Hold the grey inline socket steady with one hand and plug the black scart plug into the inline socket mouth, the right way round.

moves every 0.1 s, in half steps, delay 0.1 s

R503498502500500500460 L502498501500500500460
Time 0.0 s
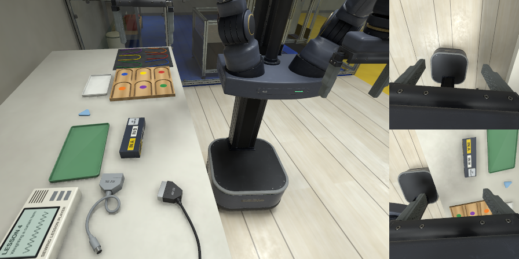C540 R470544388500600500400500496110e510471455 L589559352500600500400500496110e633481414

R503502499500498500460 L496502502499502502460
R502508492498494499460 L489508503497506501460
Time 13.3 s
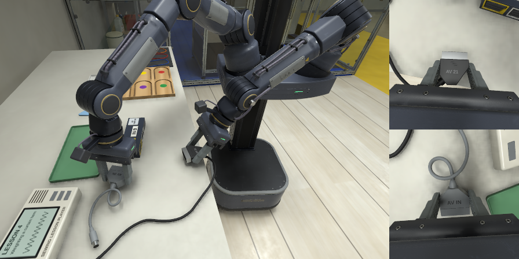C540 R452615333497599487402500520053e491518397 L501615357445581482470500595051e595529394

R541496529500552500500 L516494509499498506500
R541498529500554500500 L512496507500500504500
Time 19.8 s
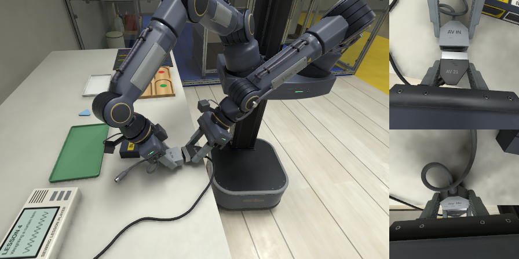C540 R485614351547586518465500594053e496519394 L499615357441578481470500595051e597529394

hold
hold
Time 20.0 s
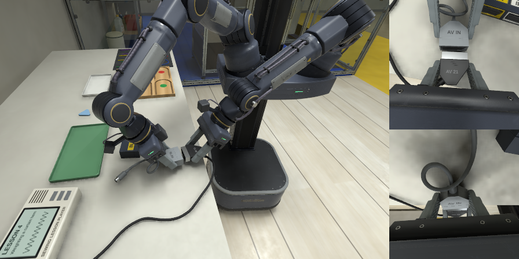C540 R485614351547586518465500594053e496519394 L499615357441578481470500595051e596529394

hold
hold
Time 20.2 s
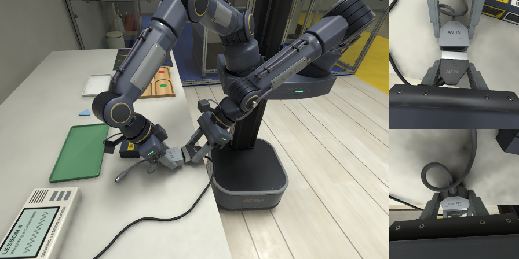C540 R485614351547586518465500594053e496519394 L499615357441578481470500595051e596529394

hold
hold
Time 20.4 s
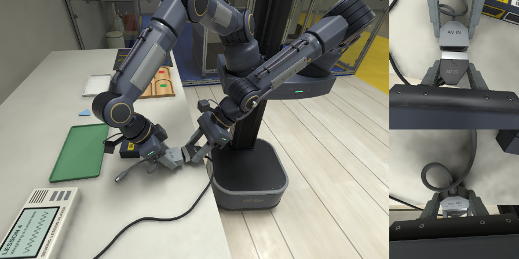C540 R485614351547586518465500594053e496519394 L499615357441578481470500595051e597529394

L500496500501496498500
R502498501 L499494497502494497500
L497494498
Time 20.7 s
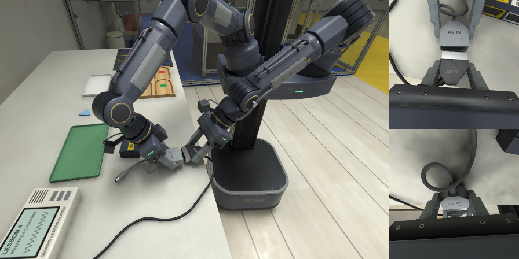C540 R485614351547586518465500594053e496519394 L499615357441579481469500595051e596528394

L495498497
L492498498
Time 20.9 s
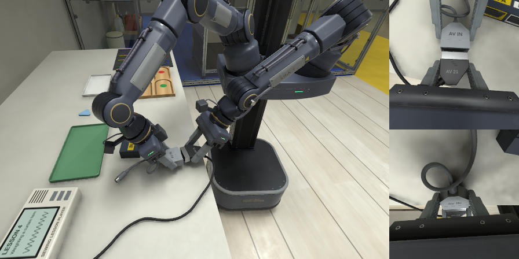C540 R485614351547586518465500594053e496519394 L499615356443580480467500594051e595529395

L491498499
L489496498
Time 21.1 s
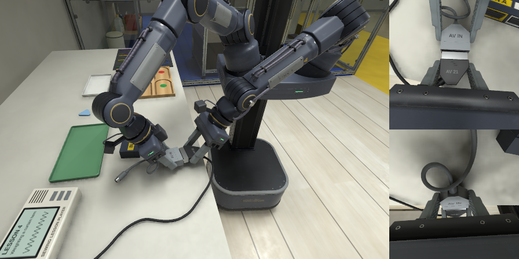C540 R485614351547586518465500594053e496519394 L498615356443580480467500594051e594530395

L489498498
hold
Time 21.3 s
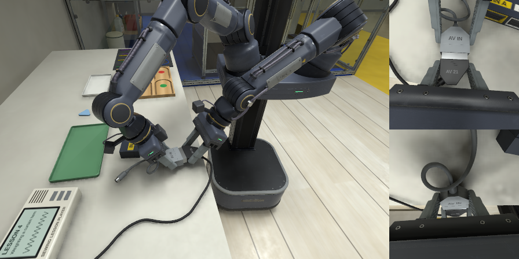C540 R485615351547587517465500594053e496519394 L496615355443580480467500595051e594531395

hold
hold
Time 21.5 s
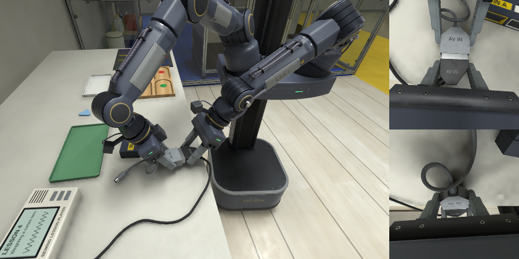C540 R484615351546587517466500594053e496519394 L496615355443580480467500595051e593532395

hold
hold
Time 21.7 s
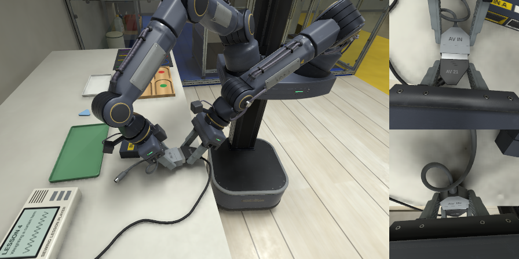C540 R484615351546587517466500594053e496519394 L496615355443580480467500595051e593532395

hold
R510496506 L494496499499498502500
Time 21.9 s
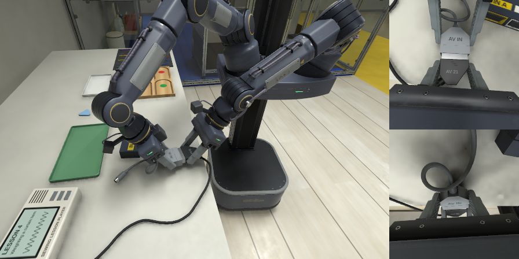C540 R484615351546587517466500594053e496519394 L496615355443580480467500595051e593532395

R515498506502500497500 L489496496
R520498509503500495500 L483496493498498503500
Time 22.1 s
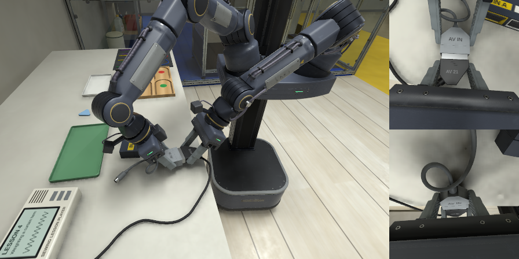C540 R484615351546587517466500594053e496519394 L495615355443580480467500594051e593532395

R523498509504500493500 L481498493497498505500
R526496511 L481496493496498507500
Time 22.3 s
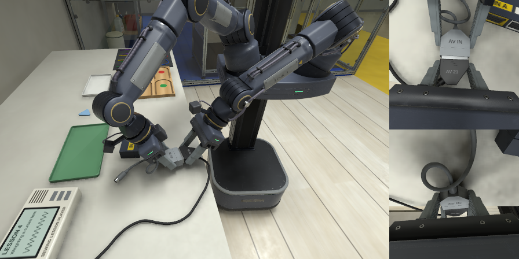C540 R484615351546587517466500594053e496518394 L495615355443580480467500594051e592533396

R531498511503498490500 L479496492
R531498511503498490500
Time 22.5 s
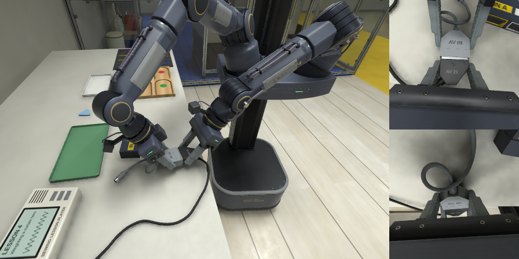C540 R484615351546587517466500594053e496518394 L494615355442579480467500594051e592533396

L483496493
hold
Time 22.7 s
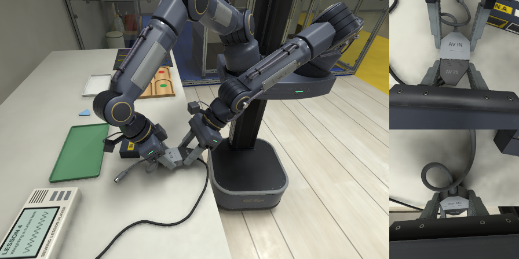C540 R484615351546587517466500594053e496518394 L493615355442579480467500594051e592534396

hold
R525498508 L490496497498498503500
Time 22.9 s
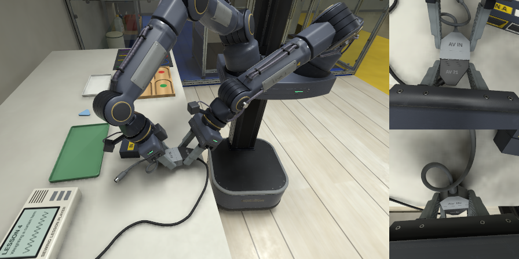C540 R484615351546587516467500594053e496518394 L493615354442579480467500594051e592534396

R519498507504498493500 L497496498499498502500
R515498506503498495500
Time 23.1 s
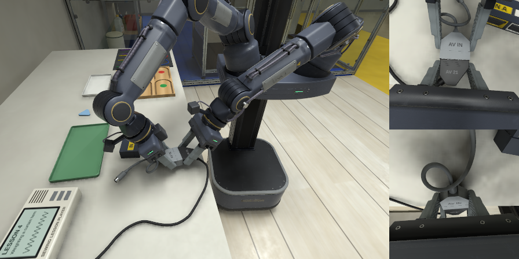C540 R485614351546587517466500594053e496518394 L494615354442579480467500594051e592533396

L494496499
hold
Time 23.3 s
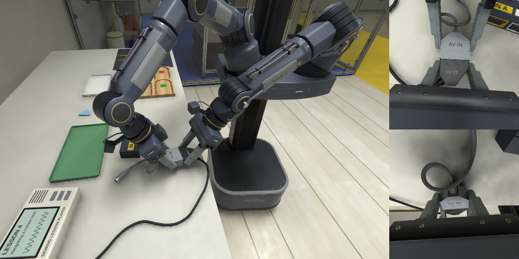C540 R485615351546587517466500594053e496518394 L494615354443579480467500594051e592533396

hold
hold
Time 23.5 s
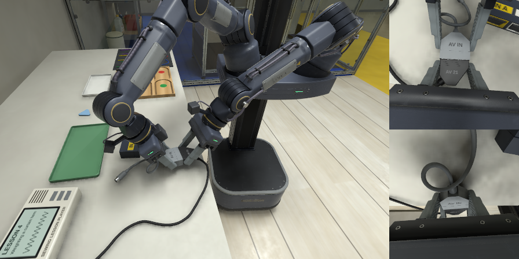C540 R485615351546587517466500594053e496518394 L494615355443579480467500594051e591533396

hold
hold
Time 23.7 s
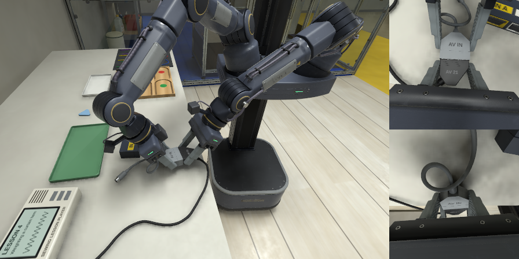C540 R485615351546587517466500594053e496518394 L494615355443579480467500594051e591533396

R505496503501498498500 L503496502500498500500
R498496499500498500500 L510496503501498498500
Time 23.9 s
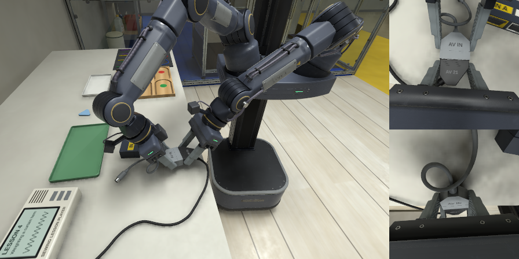C540 R485614351547587517466500594053e496518394 L494615355443579480467500594051e591533396

L510498503501498498500
hold
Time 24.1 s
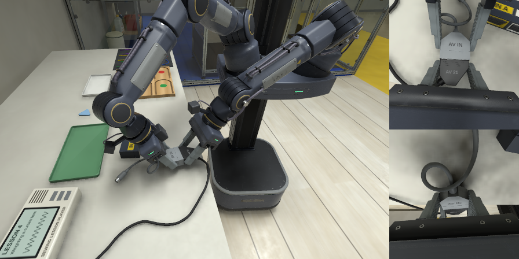C540 R485614351547586518465500594053e496519394 L494615354443580479466500594051e591533396

R496498502 L505498503
R501498503 L501498503500500500500
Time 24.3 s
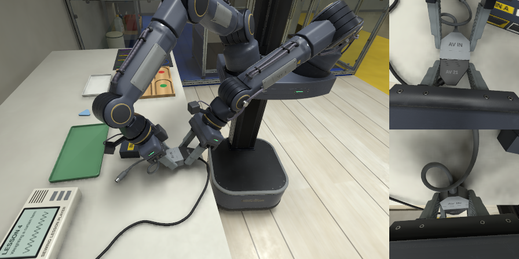C540 R485614351547586518465499594053e496519393 L494615354443580479466500594051e591533396

hold
R503498502500500500500
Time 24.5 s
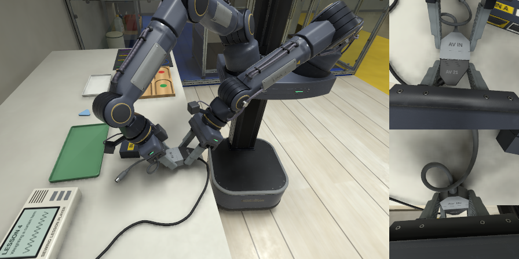C540 R485615351547587518465500594053e496519394 L494615355443580480466500594051e591533396

hold
hold
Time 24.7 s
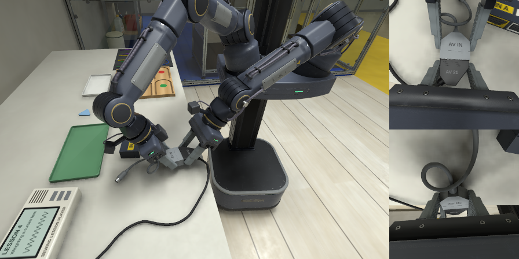C540 R485614351547587518465499594053e496519394 L494615354444580480466500594051e591533396

hold
R502500504 L502502501
R502506504 L502506501
